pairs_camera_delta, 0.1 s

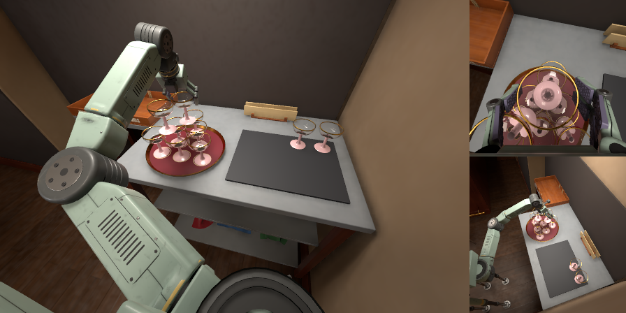R -201 -226 670, 1 27 96, 100 1 -1, 90. Camera 508, 0 -72 -69

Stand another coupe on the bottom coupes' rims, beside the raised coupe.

position x=+1 y=+1 z=+1 rotation rx=-0.1 ry=+0.0 rz=+0.0 grip=+11
